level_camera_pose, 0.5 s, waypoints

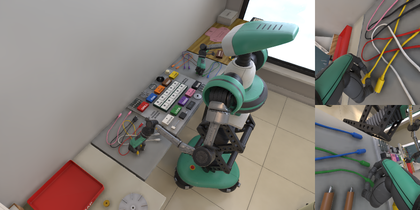R 351 1121 1360, -34 94 -4, 14 0 -99, 1, tips 18 36 105, 18 59 107, 6 44 63, -10 41 57, -22 41 52. L -118 1115 610, 6 93 -36, 98 0 18, 2, tips 18 -34 106, 19 -59 107, 7 -44 64, -10 -42 57, -22 -41 52. Base. Camera 1942, 0 75 67, 100 0 0
R588780590466594496514500401001t500500500i500500500m500500500r500500500l500500500 L471779402506593464598500518002t500500500i500500500m500500500r500500500l500500500 B500500500

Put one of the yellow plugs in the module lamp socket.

R588780590466594496514501401000t500502500i501496498r500502499 L471779402506593464598500518001t501493497i501506497m500500499r500499499
